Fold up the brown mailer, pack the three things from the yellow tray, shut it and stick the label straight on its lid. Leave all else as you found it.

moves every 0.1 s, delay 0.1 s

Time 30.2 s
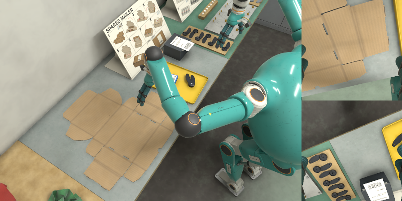C552 R594718513500600500421500439126t500425646i512574647m488574647e652676557 L501743445501600500579499561126t500575645i512426647m488426647e530703378

hold
R500498500 L500498500
R500493500e494505503 L500493500e499499500
R500486499e491504504 L500487500e498495500
R500481499e491498503 L500481500501500500500e498489500
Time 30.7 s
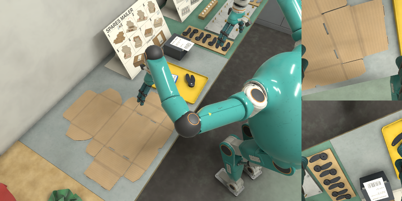C552 R594716513500600500421500439126t500425646i512574647m488574647e651677558 L501740445500600501579499561126t500575645i512426647m488426647e529703378

R501476500501500501500e493492501 L501476500e499484501
R501471500e494488498 L501472500e499481502
R500474499e496486497 L500474500e500480502
R500480499e498486497 L500479500e501480500
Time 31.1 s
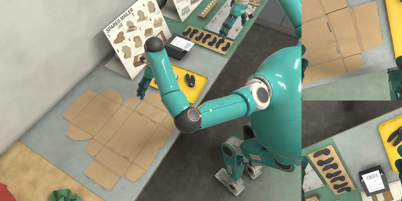C552 R594705513499600501421499439126t500425646i512574647m488574647e648674558 L501729445500600501579499562126t500575645i512426647m488426647e529697379

R500482500e499486498 L500482500e501480499
R500480500e499484497 L500480500e502478498
R500478499e500482496 L500478500501500501500e503475498
R501480500e501483496 L501480500e503476498
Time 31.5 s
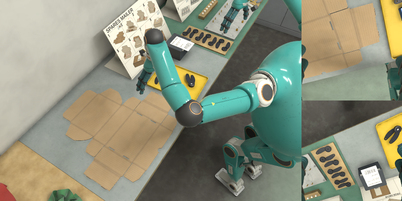C552 R594696513499600501421500439126t500425646i512574647m488574647e647667557 L501720445500600501579499561126t500575645i512426647m488426647e529688379

R501479499501500500500e501483496 L501480500e503476499
R500481499e501483496 L500481500e503474499
R500480500e503482495 L500480500e505469498
R500479500e505481494 L500478501e506465498
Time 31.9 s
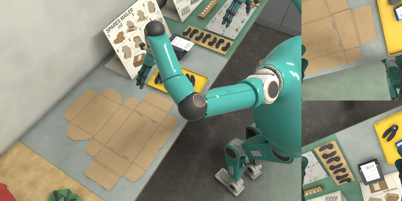C552 R594687512499600502421500439126t500425646i512574647m488574647e648660555 L501712445499600502579499562126t500575645i512426647m488426647e531677378

R501480500e505482493 L501480500500501500500e508463499
R500480500e505484492 L500480500e510459499
R499483501e505486492 L500485500e512453501
R498490501499500500500e506490491 L500490502499500499500e515449505
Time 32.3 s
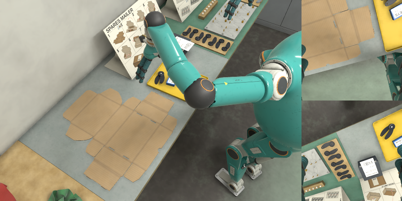C552 R594678512499600502421500439126t500425646i512574647m488574647e649652552 L501703445499600502579499561126t500575645i512426647m488426647e534661378

R498499503498500499500e503500496 L499497502e511463508
R498504503e498507500 L499504501499500499500e505485506
hold
hold
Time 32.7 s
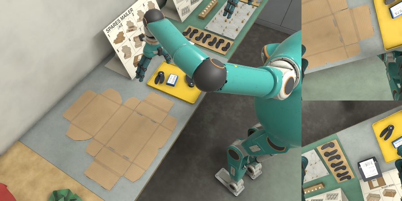C552 R594678514500600499421500439126t500425646i512574647m488574647e650651550 L501702445501600500579500561126t500575645i512426647m488426647e539644381

hold
hold
R501499500
hold
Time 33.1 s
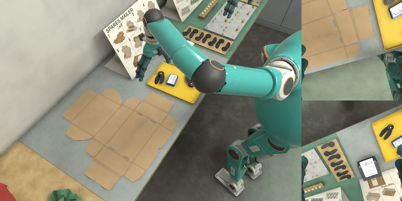C552 R594677513500600500421500439126t500425646i512574647m488574647e650651550 L501702445501600500579499561126t500575645i512426647m488426647e538645380

hold
hold
hold
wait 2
B500502501
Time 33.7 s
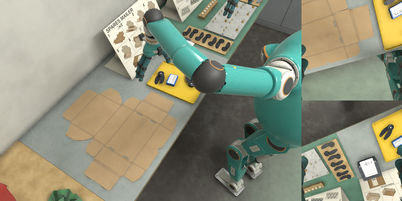C552 R594677513500600500421500439126t500425646i512574647m488574647e650651550 L501702445501600500579499561126t500575645i512426647m488426647e538645380

B500505502
B500508503
B500511504
B500514505
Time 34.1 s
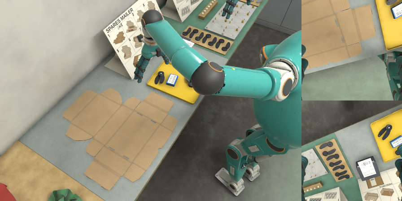C552 R591677511500600500422500438126t500425646i512574647m488574647e648651549 L499702443501600500579499562126t500575645i512426647m488426647e537645379

B499516506
B499518507
B499520508
B500523508
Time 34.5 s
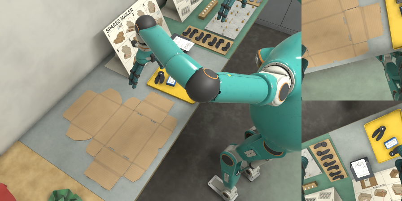C552 R585677505500600500423500437126t500425646i512574647m488574647e641651544 L493702435501600500577499563126t500575645i512426647m488426647e533645372

B500525509
B499527510
B499529511
B499531512
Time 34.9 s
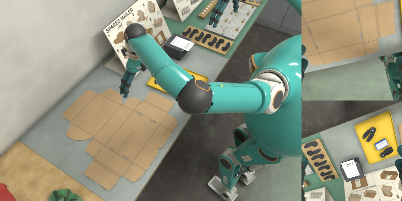C552 R574677497500600500425500434126t500425646i512574647m488574647e630651537 L485702423501600500576499565126t500575645i512426647m488426647e527645362

B499533512
B499534513
B499535513
B499536514
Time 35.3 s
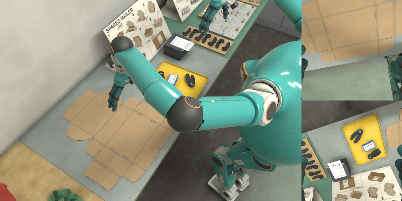C552 R561677484500600500427500432126t500425646i512574647m488574647e616651527 L475702408501600500573499568126t500575645i512426647m488426647e519645348

B499538514
B499539515
B498540515
B498540515
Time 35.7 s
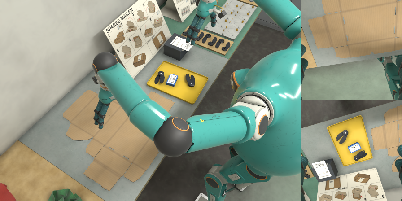C552 R547677469500600500430500428126t500425646i512574647m488574647e600651515 L464702389501600501570499571126t500575645i512426647m488426647e511645332

B499540515
B499540515
B499540515
B499540515
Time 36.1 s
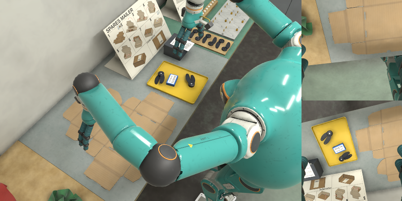C552 R533677453500600500433500425126t500425646i512574647m488574647e584651501 L454702369500600501567499574126t500575645i512426647m488426647e503645314

B498540515
B498539515
B499538514
B499537514
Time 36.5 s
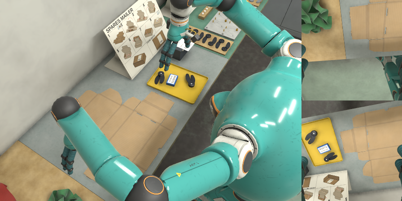C552 R520677436500600500437500422126t500425646i512574647m488574647e568651486 L444702349500600501563499577126t500575645i512426647m488426647e496645296

B499536514
B499535513
B499534512
B499533512
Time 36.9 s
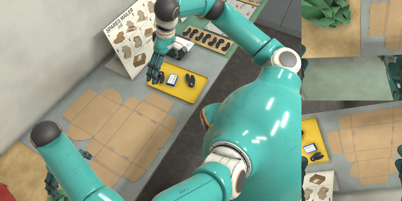C552 R508677421500600500440500420126t500425646i512574647m488574647e555651473 L436702331500600501560499580126t500575645i512426647m488426647e490645280

B499530512
B499528511
B499526510
B499525509
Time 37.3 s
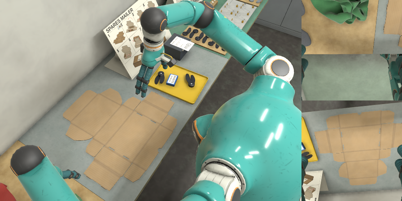C552 R499677407500600500443500418126t500425646i512574647m488574647e543651460 L430702315500600501557499582126t500575645i512426647m488426647e486645266

B500523508
B500520507
B500517507
B499515506
